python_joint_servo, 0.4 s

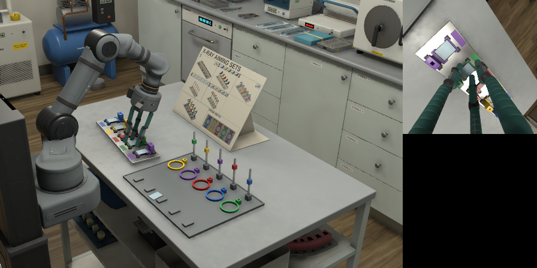R joints -67 65 31 96 -18 86 -111, 411 189 41, -32 10 -94, -94 7 33, 37. Torso joints 683. Base. Camera -405 -1285 951, 54 70 -47, 80 -60 2
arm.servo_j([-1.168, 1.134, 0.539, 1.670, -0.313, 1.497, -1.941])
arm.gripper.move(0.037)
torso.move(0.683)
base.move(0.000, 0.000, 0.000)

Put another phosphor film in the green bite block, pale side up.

arm.servo_j([-1.173, 1.117, 0.550, 1.658, -0.333, 1.497, -1.896])
arm.gripper.move(0.034)
